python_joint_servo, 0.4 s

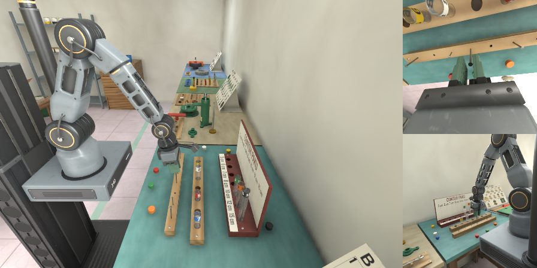R joints 1 16 134 1 21 -1, 415 -6 893, 17 0 -98, -2 -100 -1, 16. Torso joints 493. Base. Camera 496 -596 1388, 3 87 -50, 100 -2 2
arm.servo_j([0.019, 0.272, 2.331, 0.017, 0.365, -0.019])
arm.gripper.move(0.016)
torso.move(0.493)
base.move(0.000, 0.000, 0.000)

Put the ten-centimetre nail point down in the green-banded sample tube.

arm.servo_j([0.019, 0.259, 2.331, 0.017, 0.379, -0.018])
arm.gripper.move(0.006)
